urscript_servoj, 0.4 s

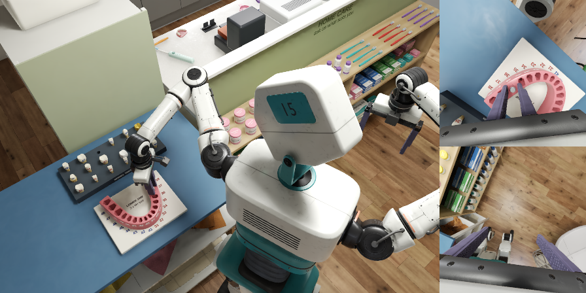R joints 131 35 -103 97 -56 97 -120, 412 -155 293, 0 0 -100, 0 -100 0, 128. L joints 103 42 85 136 86 80 119, -36 490 74, 0 0 -100, -88 -47 0, 25. Torso joints 386. Base. Camera -471 -140 1235, 50 35 -79, 54 -84 -4
servoj([2.2897, 0.6151, -1.7989, 1.6988, -0.9721, 1.7007, -2.0867]) # right
rq_move(0) # right
servoj([1.8016, 0.7377, 1.4826, 2.3821, 1.5000, 1.4002, 2.0789]) # left
rq_move(205) # left
set_torso([0.386])
set_base([0.000, 0.000, 0.0000])

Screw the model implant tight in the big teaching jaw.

servoj([2.2889, 0.6154, -1.7994, 1.7007, -0.9728, 1.6992, -2.0857]) # right
servoj([1.7813, 0.7498, 1.4904, 2.3762, 1.5044, 1.4223, 2.4481]) # left
